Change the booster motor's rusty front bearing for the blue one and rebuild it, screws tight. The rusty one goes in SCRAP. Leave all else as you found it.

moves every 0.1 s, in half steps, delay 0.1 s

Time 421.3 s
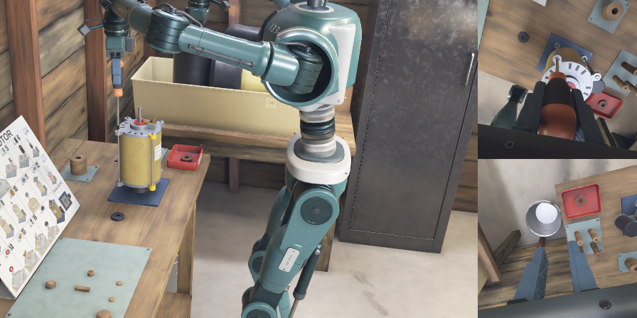C526 R480636734499600500489500401025e538592779 L430641648501600500501500600029e470587585

L498506501501574502500
hold
L498506499502506501500
hold
L498506501
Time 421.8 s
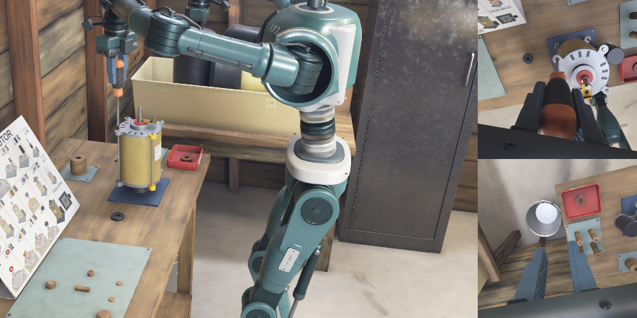C526 R480636733500600500489500401025e538592779 L430641648501600500552500586029e470588585

L498504501
L498494501
L498486501499492502500
L498484499501452502500
L501492498502408501500e504484495
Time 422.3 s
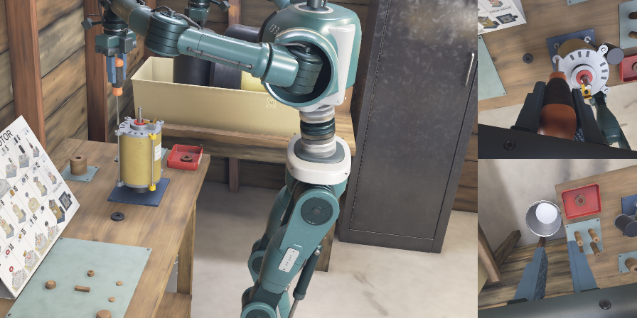C526 R480636734500600500489500401025e538592779 L430640648501600500550500587029e470587585

L501498498501386498500e504482499
L500500500501382498500
L502500501500382500500
L500500500500380500500e504488499
L500500500500380500500
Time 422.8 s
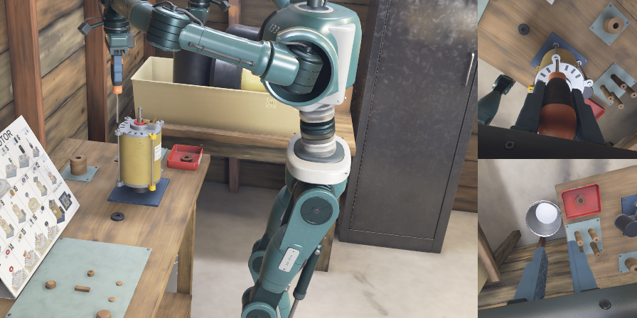C526 R480636734500600500489500401025e538592779 L430639648500600501458499591029e470585584

L502500501501380498500
L502500501501380498500e503486503
L501500498500380500500
L500498500500380500500e505482504
L502500501500382500500
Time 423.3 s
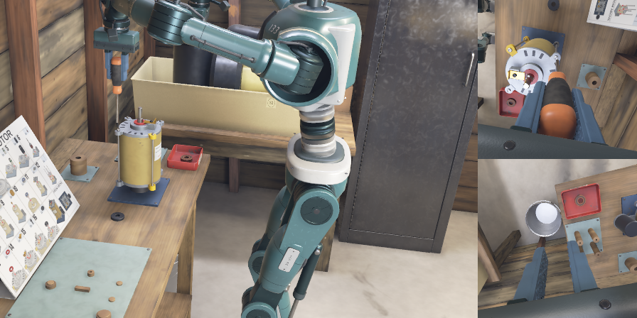C526 R480636734500600500489500401025e538592779 L430639648499600500400499504029e471581585

L500498500500382500500e507482506
L502500501500380500500
L500500500500380500500e507482506
L500500500502382499500
L500502500502380501500e506482508
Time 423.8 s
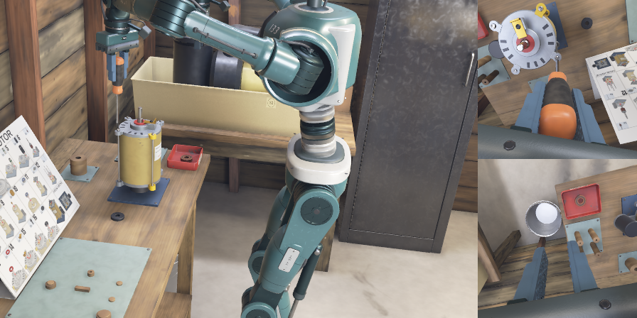C526 R480636734500600500489500401025e538592779 L430639648499600499449499414029e473577587

L500502500500380500500
L501502502500382500500e507482512
L499502502500380500500
L500502500500380500500e509480513
L500502500500388500500
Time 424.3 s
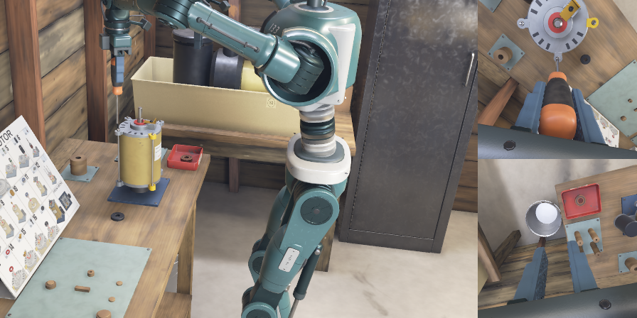C526 R480636734500600500489500401025e538592779 L430639648500600499553499415029e474573589

L500506500500430500500
L500514500500480500500
L500512500500544500500
L500508500500592500500e494514492
L499508498500616500500e493516488
